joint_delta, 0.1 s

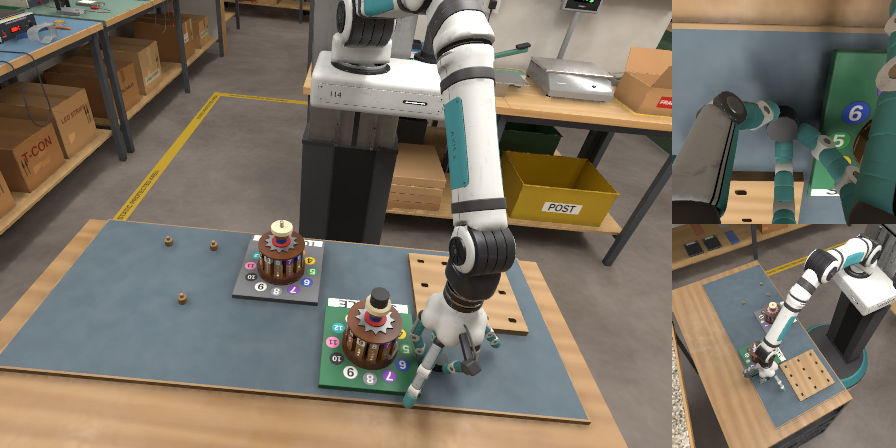R joints -17 63 77 0 39 159, 655 186 32, 0 0 -100, -79 -62 0, 23, tips 0 -20 146, 107 -35 134, 11 15 146, -12 16 146, -107 -35 135. Torso joints 819. Base. Camera 1102 -19 639, -80 0 -60, -6 99 8

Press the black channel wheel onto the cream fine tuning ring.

R500500500500500500485t500519490i494502505m490487491r510487491l506502505 B500500500
